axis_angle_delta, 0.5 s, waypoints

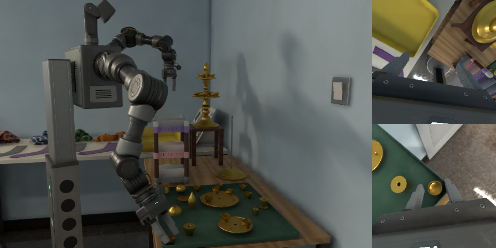R 81 -721 36, 34 -54 -77, -85 -53 0, 49. L 587 243 438, 0 0 -100, 0 -100 0, 110. Base. Camera -354 -1553 545, 50 85 -16, 86 -51 0

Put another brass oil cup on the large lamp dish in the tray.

right position: 0.0 0.0 0.0; gripper: 1.1
left position: 0.0 0.0 0.0
base: 0.0 0.0 0.0
